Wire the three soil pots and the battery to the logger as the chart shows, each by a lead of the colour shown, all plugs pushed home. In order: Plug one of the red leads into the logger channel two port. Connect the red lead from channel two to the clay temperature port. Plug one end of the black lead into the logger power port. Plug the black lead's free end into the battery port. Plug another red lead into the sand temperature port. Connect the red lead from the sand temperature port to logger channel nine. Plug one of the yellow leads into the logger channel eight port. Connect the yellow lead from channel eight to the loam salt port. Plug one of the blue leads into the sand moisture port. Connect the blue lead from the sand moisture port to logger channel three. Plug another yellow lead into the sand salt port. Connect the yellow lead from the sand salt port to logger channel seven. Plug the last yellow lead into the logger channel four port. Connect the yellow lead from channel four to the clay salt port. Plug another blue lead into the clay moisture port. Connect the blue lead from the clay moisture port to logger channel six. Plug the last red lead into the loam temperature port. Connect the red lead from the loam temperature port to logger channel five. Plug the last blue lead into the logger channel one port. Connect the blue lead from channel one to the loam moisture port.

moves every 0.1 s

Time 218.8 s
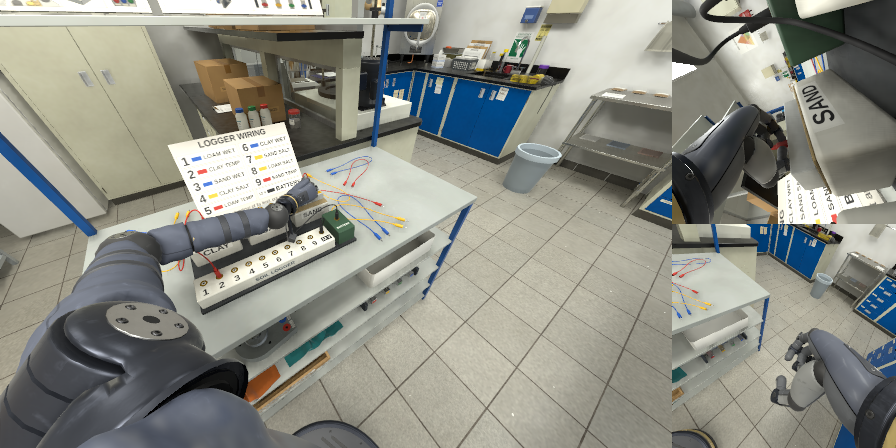C541 R623567290470594517550500587015t517526606i517568608m506544574r491540566l478539560e633573199 L469611424473523593406515469000t514464606i519444608m506455563r490457556l478458551e402583320 E531542

Lt500502500i500499500
L499503499t500503500i500498499
Lt501504500i500497499
L499499500t501506501i499493499m500501503r500501502l500501501
L500495498t502504500i499493499m500501507r500500504l500501504
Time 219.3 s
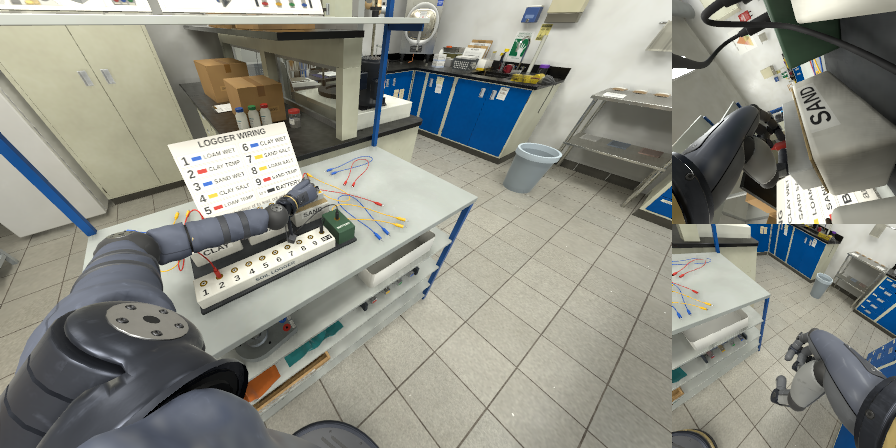C541 R623566290470594517550500587015t517526606i517568608m506544574r491540566l478539560e633573198 L470612423473524593406515469005t514468606i518440608m506455563r490457556l478458551e402582319 E531542

L502490494t502502500i499496500m500502507r500501505l500501503
L503484491t502500500i500499500m500500506r500501503l501501505
L503480490t502500500m500500505r500503504l501501504
L503474490l501501504
L503468491t500504500i499497500r500501503l500500502
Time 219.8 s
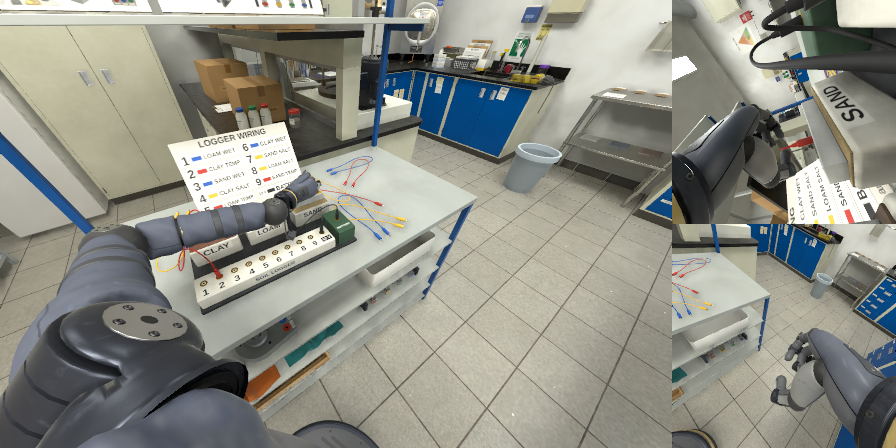C541 R623567290470594517550500587015t517526606i517568608m506544574r491540566l478539560e633573198 L471604419473524593406515469010t517471606i518435608m506457573r490460563l479461558e399577319 E531542

L502458493r500500502
L502452495i500498500r500500502l500500501
L505451495499501500500r500500502
L511454492497503501500
L524467485493505502500
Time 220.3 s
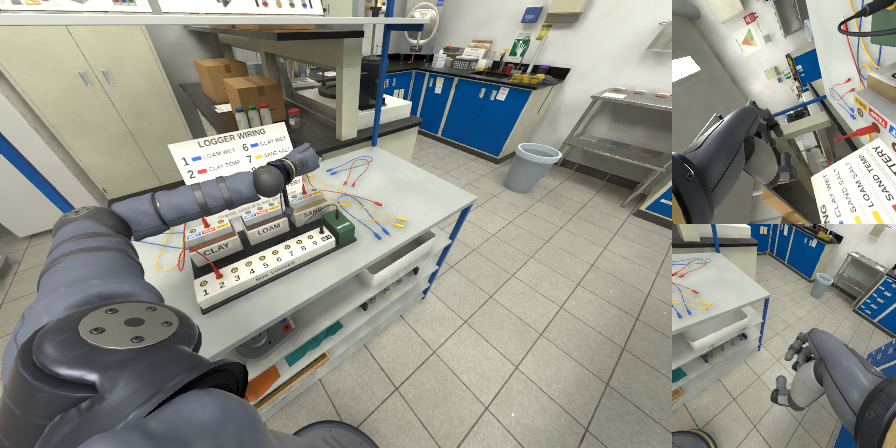C541 R623567290471594517550500587015t517526606i517568608m506544574r491540566l478539560e633573198 L474577415474526593406514470015t517475606i517432608m506457574r490460566l478461560e397567320 E531542

L535482478489507503500e512494513
L541495475488509504500
L542504475488509504500
L541512475487509504500
L540515475487509504500
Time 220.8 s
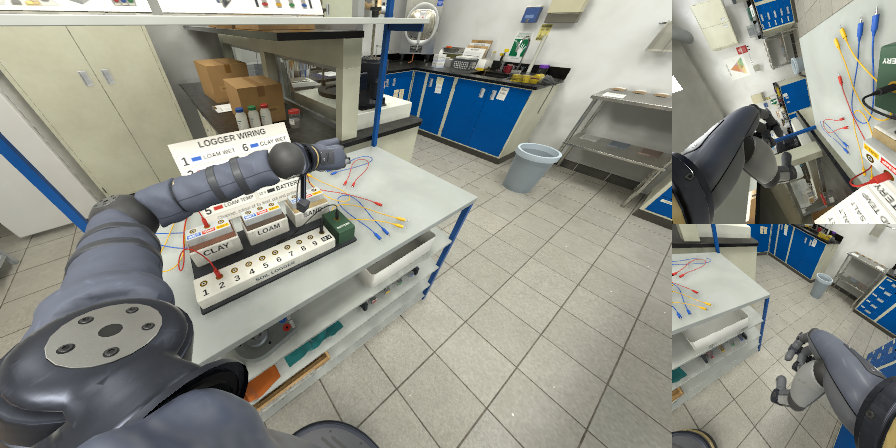C541 R623567290471594517550500587015t517526606i517568608m506544574r491540566l478539560e633573198 L496576402486545588401502484015t517475606i517432608m506457574r490460566l479461560e406567328 E531542

L538517477487510504500
L536518478486510503500
L533520480486510504500
L529520482486510504500
L527521484486510504500
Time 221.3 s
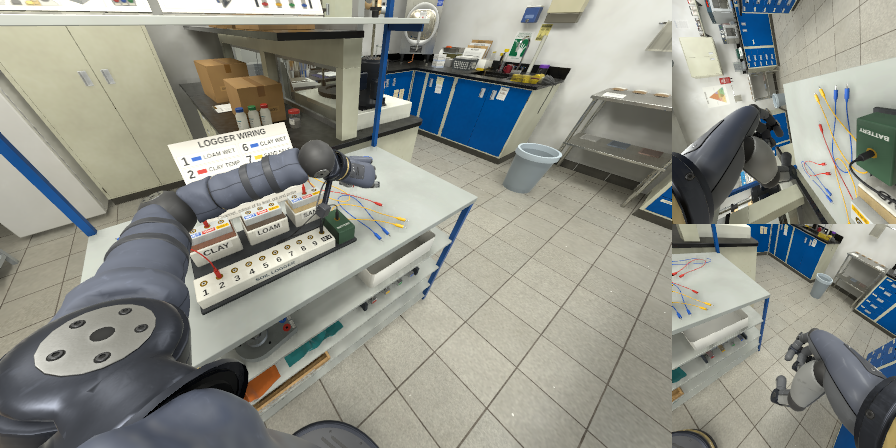C541 R623567290471594517550500587015t517526606i517568608m506544574r491540566l478539560e633573198 L515586391497564577400493502015t517475606i517432608m506457574r490460566l479461560e419570336 E531542

L525522486486510504500
L523523487486510504500
L521523488486510504500e521502507
L520523489486510504500
L519523490486509504500
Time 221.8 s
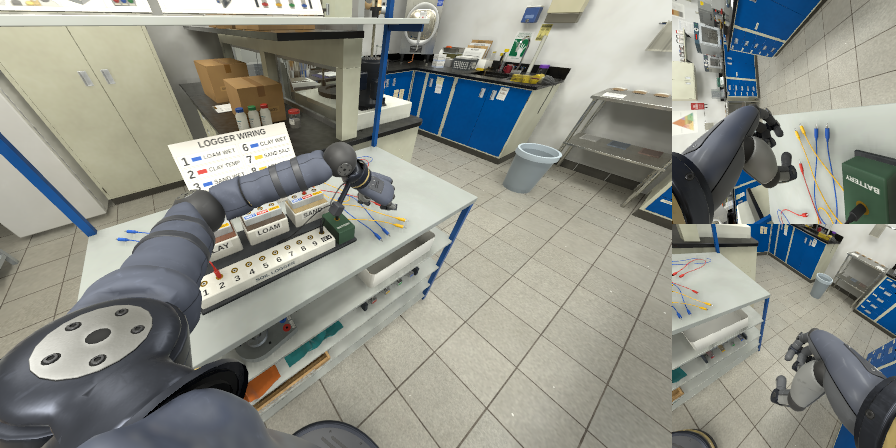C541 R623567290471594517550500587015t517526606i517568608m506544574r491540566l478539560e633573198 L529601382505584555404488526015t517475606i517432608m506457574r490460566l479461560e432573340 E531542

L519525490486510504500
L519525491486510504500
L518525491486510504500
L517524491486510504500
L517524491486510505500
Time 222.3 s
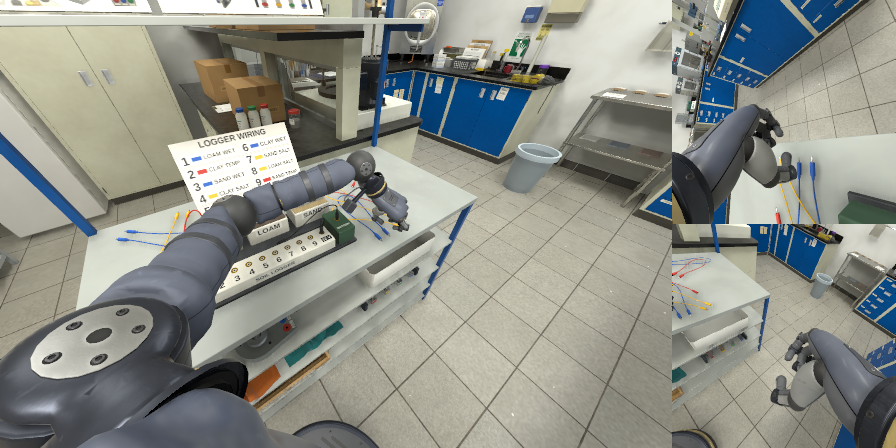C541 R623567290471594517550500587015t517526606i517568608m506544574r491540566l478539560e633573198 L540615376506596529412491546015t517475606i517432608m506457574r490460566l479461560e447577342 E531542

L518525492487510505500
L518525492487509504500
L517525492487509504500
L514521493489508504500
L511515494491506503500
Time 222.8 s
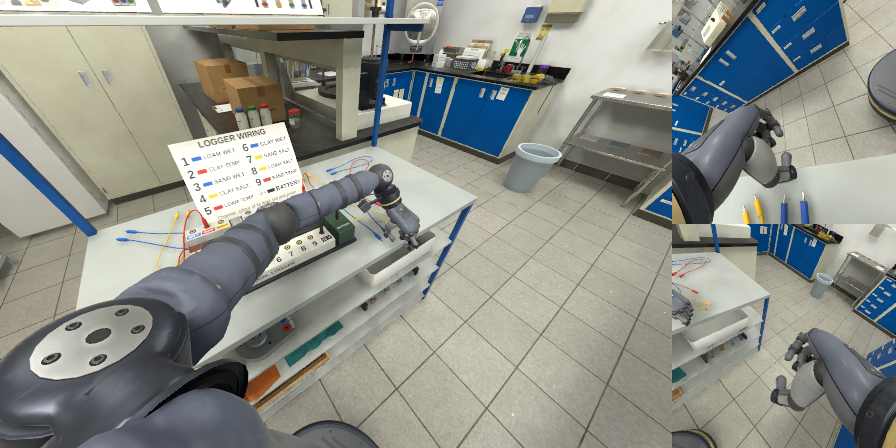C541 R623567290471594517550500587015t517526606i517568608m506544574r491540566l478539560e633573198 L549629370501600503422498563015t517475606i517432608m506457574r490460566l479461560e469580341 E531542

L506508497
L501503499499501500500
hold
hold
hold
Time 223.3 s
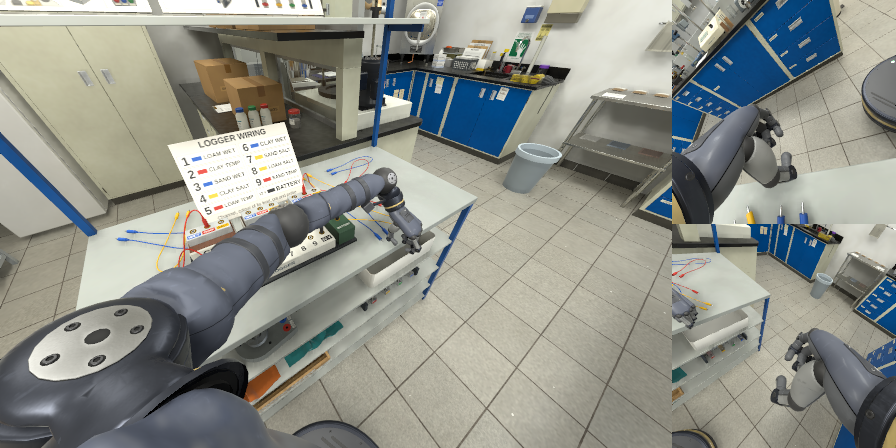C541 R623567290471594517550500587015t517526606i517568608m506544574r491540566l478539560e633573198 L551631369500600499424501565015t517475606i517432608m506457574r490460566l479461560e474580340 E531542

hold
B502500498
B508500493
B516500486
L502501502 B525500478
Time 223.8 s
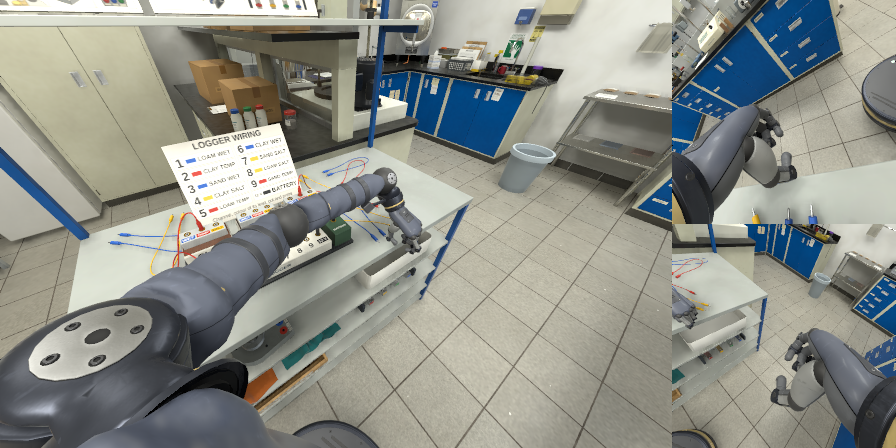C541 R623566290471594518550499587015t517526606i517568608m506544574r491540566l478539560e634573199 L551631370500600499424501565015t517475606i517432608m506457574r490460566l479461560e475581340 E531542

R503502502 L503502502 B533499471
R503501501 L503501501 B541499464
B547498459
B553498453
R501501500 B558497449
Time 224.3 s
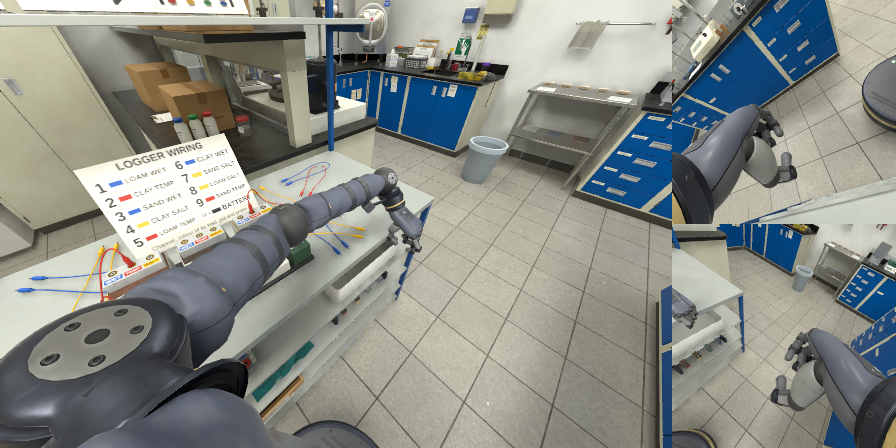C541 R624566290471594517550500587015t517526606i517568608m506544574r491540566l478539560e633573198 L551631370500600499424501565015t517475606i517432608m506457574r490460566l479461560e475580340 E531542

B562497446
L502501500 B565497444
B567496442
B568496440
B568496442
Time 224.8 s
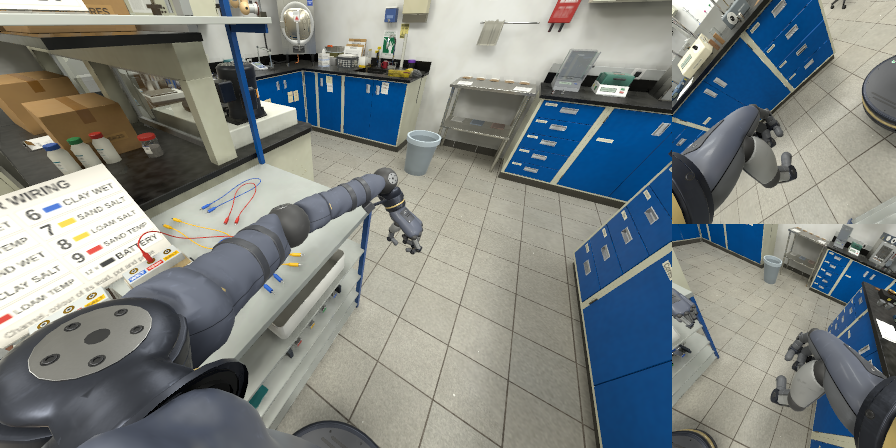C541 R624567290471594517550500587015t517526606i517568608m506544574r491540566l478539560e633573197 L551631369500600499424501565015t517475606i517432608m506457574r490460566l479461560e475580339 E531542

B567496444
B564496445
L500499499 B560497449
B556497453
B551498457
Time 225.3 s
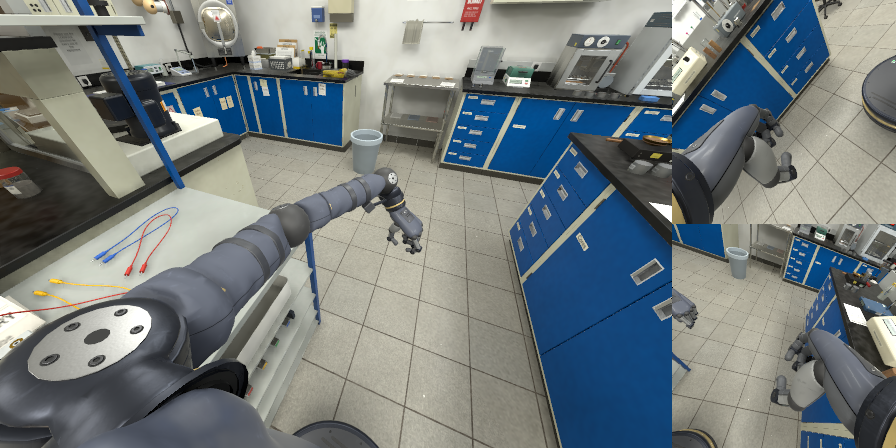C541 R623567290470594517550500587015t517526606i517568608m506544574r491540566l478539560e633573197 L551631369500600499424500565015t517475606i517432608m506457574r490460566l479461560e474580339 E531542

L499499499 B544498462
B537498468
B529499475
B521499483
R497498500 L497499500 B513499489
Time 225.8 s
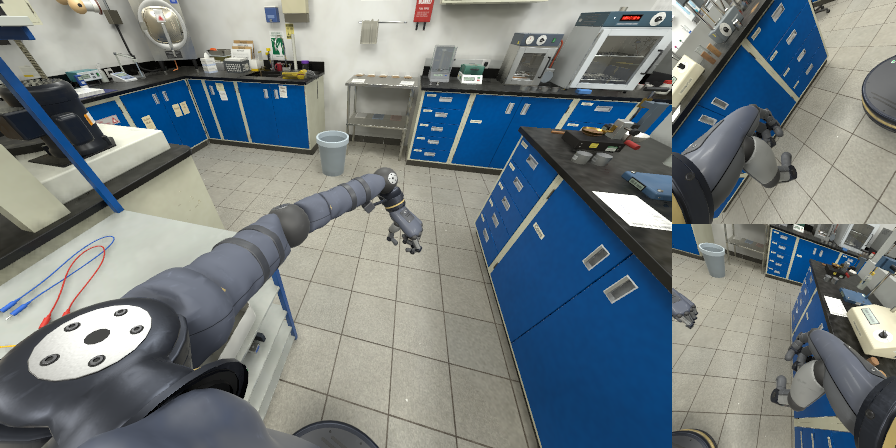C541 R623567290470594517550500587015t517526606i517568608m506544574r491540566l478539560e632573197 L551631369499600499424500565015t517475606i517432608m506457574r490460566l479461560e474580339 E531542

hold
R498499499 L498499499 B500499504
B499499510
B499499518
B500499526
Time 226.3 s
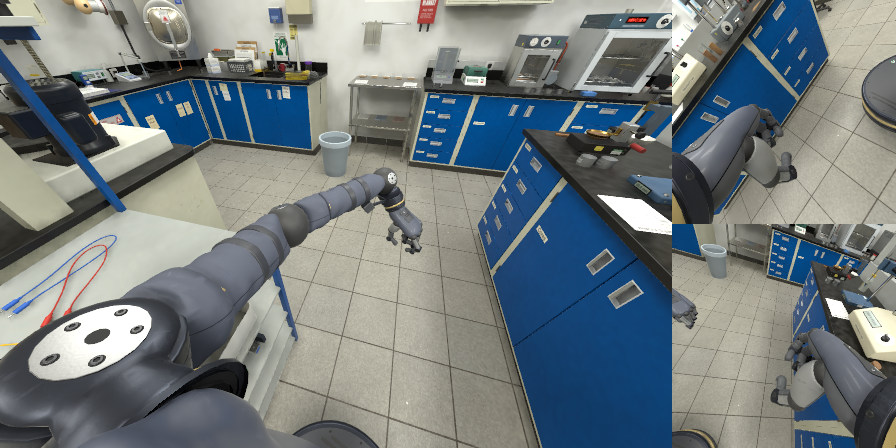C541 R623567290470594518550500587015t517526606i517568608m506544574r491540566l478539560e633573199 L551631370500600499424500565015t517475606i517432608m506457574r490460566l479461560e474580340 E531542

L499501502 B500499533
R499500502 B500499541
L498499500 B500499548
B500499554
B500499559
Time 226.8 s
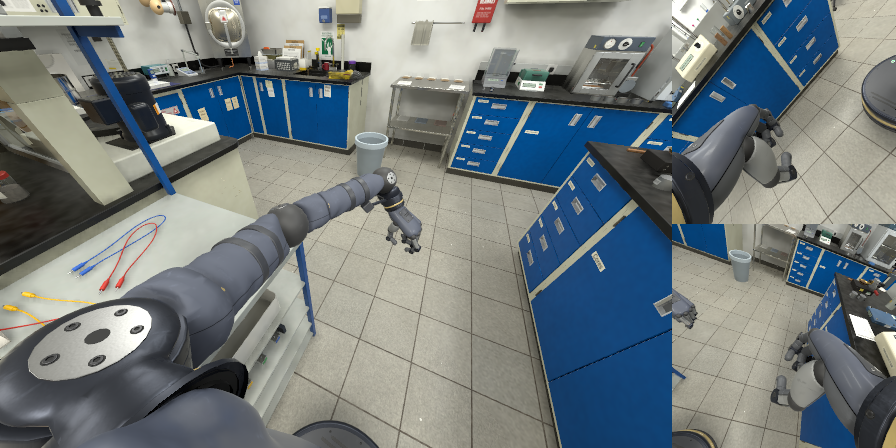C541 R623567290470594517550500587015t517526606i517568608m506544574r491540566l478539560e633573199 L550631370500600499424500565015t517475606i517432608m506457574r490460566l479461560e474580340 E531542

B501499564
B501499568
R499500501 L499500501 B500499573
B500499576
B501499578
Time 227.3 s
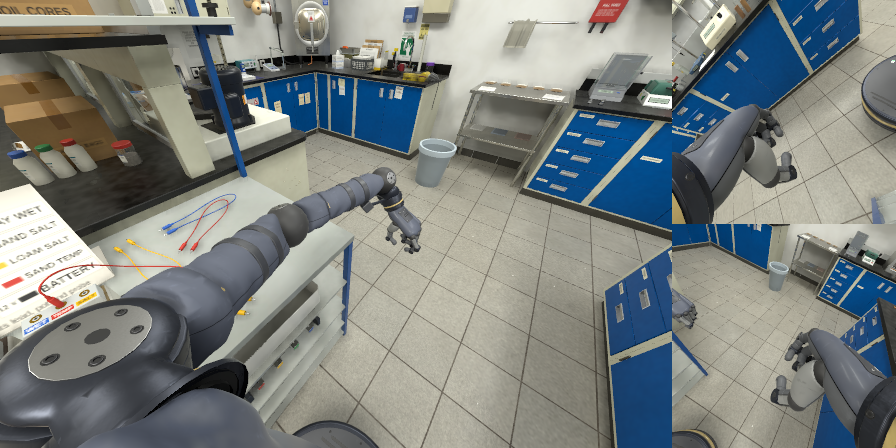C541 R623567290470594517550500587015t517526606i517568608m506544574r491540566l478539560e633573199 L550631370500600499424500565015t517475606i517432608m506457574r490460566l479461560e474580340 E531542

B501499580
B501499581
B501499581
B501499581
B501499580
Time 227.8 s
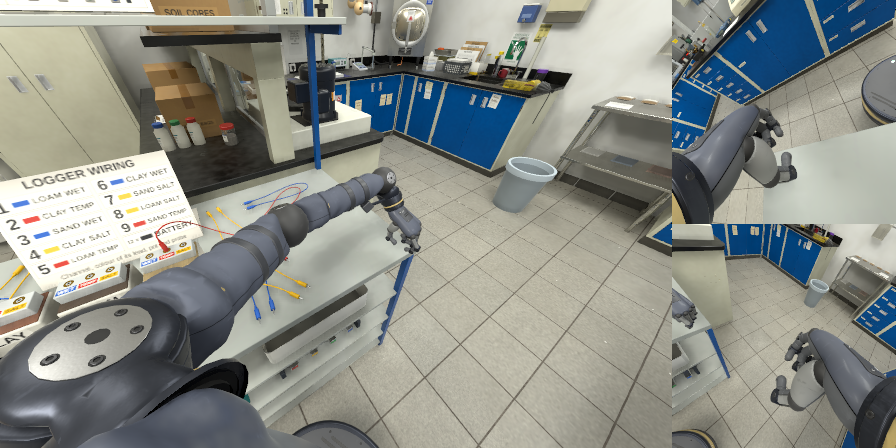C541 R623567290470594517550500587015t517526606i517568608m506544574r491540566l478539560e633573203 L550631370500600499424501565015t517475606i517432608m506457574r490460566l479461560e470580339 E531542

B501499578
B501499576
B501499572
B501499568
L500500499 B501499563
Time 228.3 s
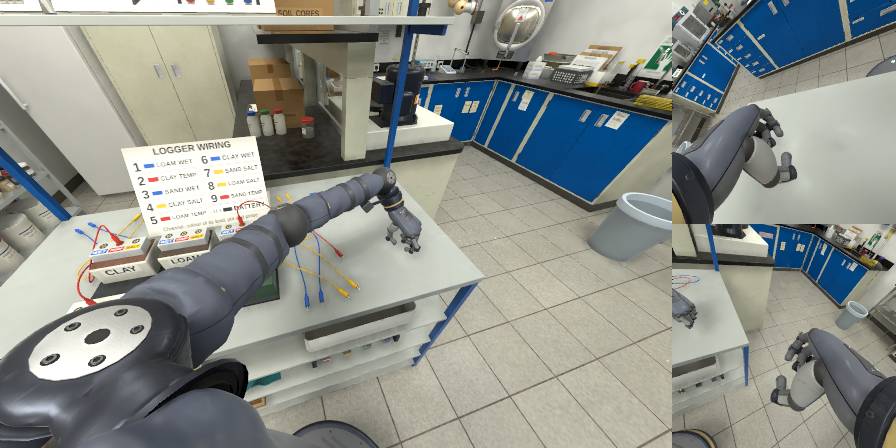C541 R623567290470594517550500587015t517526606i517568608m506544574r491540566l478539560e633573202 L550631370500600499424501565015t517475606i517432608m506457574r490460566l479461560e471580339 E531542

B501499558
B501499553
B501499547
R500499499 B501499540
L501499499 B501499533
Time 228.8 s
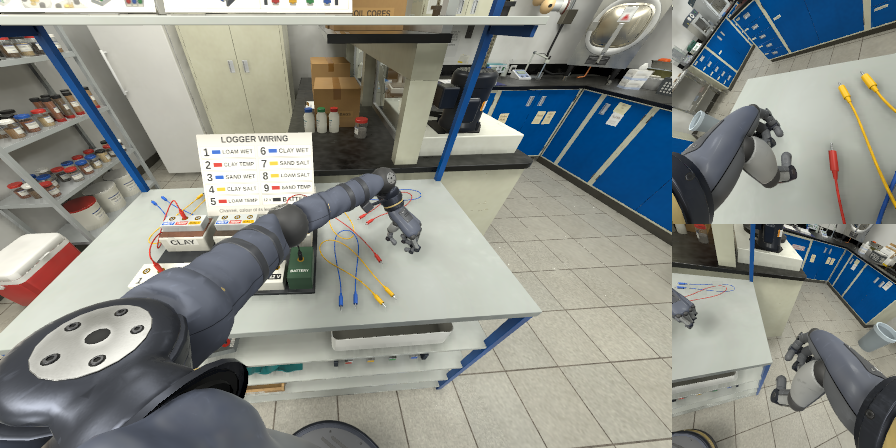C541 R623567290471594517550500587015t517526606i517568608m506544574r491540566l478539560e633573200 L550631370500600499424501565015t517475606i517432608m506457574r490460566l479461560e472581339 E531542

R501500498 B501499526
B501499518
L501500499 B500499510
hold
hold
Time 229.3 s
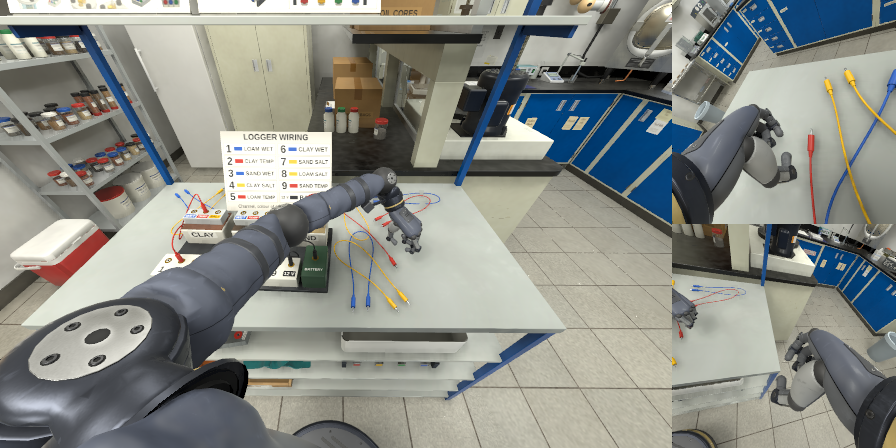C541 R623567290471594517550500587015t517526606i517568608m506544574r491540566l478539560e633573198 L550631370500600499424501565015t517475606i517432608m506457574r490460566l479461560e474581339 E531542

hold
hold
R500500500
hold
hold
